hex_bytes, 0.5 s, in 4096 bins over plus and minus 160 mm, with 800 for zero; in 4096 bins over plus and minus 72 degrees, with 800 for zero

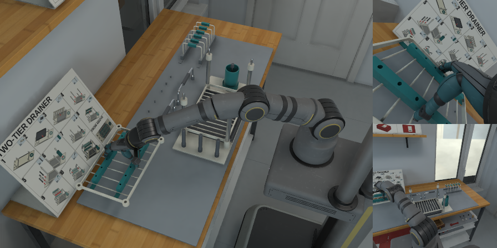R -221 1049 788, -3 100 1, -93 -3 36, 81, tips 13 -19 99, 18 95 100, 4 94 103. Base. Camera 1141, 0 74 67, 100 0 0

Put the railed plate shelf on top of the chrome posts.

7AF7FA2917F48148000007F77F07F8800800800800800800800800800
